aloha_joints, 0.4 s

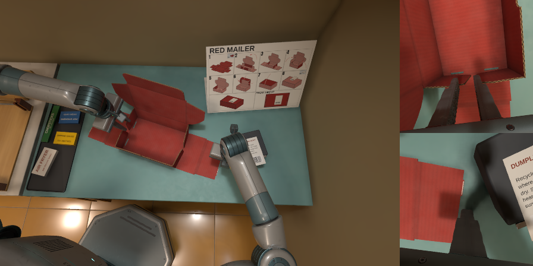R joints 90 50 -85 97 -89 94 -140, 625 -315 826, 0 3 -100, 13 -99 -3, 0. L joints 115 31 -110 110 102 -73 -8, 583 115 889, 13 -4 -99, -98 -12 -13, 28. Torso joints 540. Base. Camera 394 -320 1759, 31 15 -94, 44 -90 0
[2.015, 0.539, -1.918, 1.922, 1.772, -1.277, -0.145, 0.22, 1.571, 0.869, -1.487, 1.697, -1.545, 1.633, -2.440, 0.00, 0.540, 0.000, 0.000, 0.000]

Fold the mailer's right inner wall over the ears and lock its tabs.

[2.001, 0.538, -1.925, 1.917, 1.773, -1.272, -0.146, 0.24, 1.552, 0.865, -1.492, 1.698, -1.559, 1.616, -2.436, 0.00, 0.540, 0.000, 0.000, 0.000]
